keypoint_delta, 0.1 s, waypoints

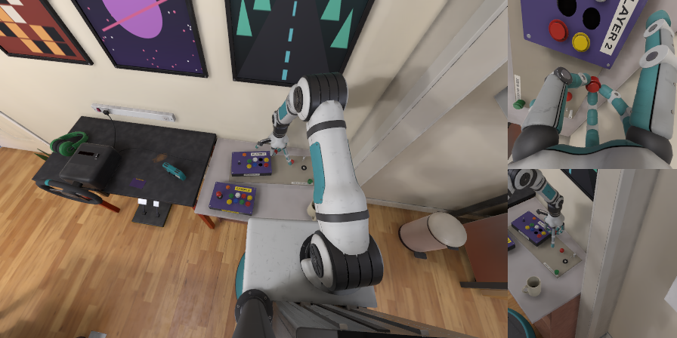R 121 895 608, 0 100 0, 52 0 85, 20, tips 0 -18 145, 101 -32 139, 11 16 146, -10 14 145, -101 -33 139. Camera 971, 0 87 48, 100 0 0

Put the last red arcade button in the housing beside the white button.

R489493495506500513492501487t500510494i496501503m494491495r505492495l503501502
